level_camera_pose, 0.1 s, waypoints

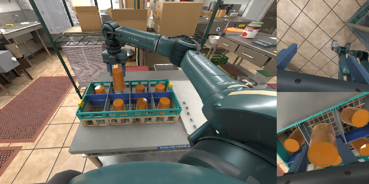R -112 309 491, 0 100 0, 99 0 -11, 58. L -551 262 -31, 0 100 0, 84 0 55, 110. Base. Head -33 42. Camera 519, 0 67 74, 100 0 0
R472577373500600500599500489058 L362565242500600500584500555110 B500500500 E500500

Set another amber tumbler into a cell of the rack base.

R473594373500600501599500489052 E499500
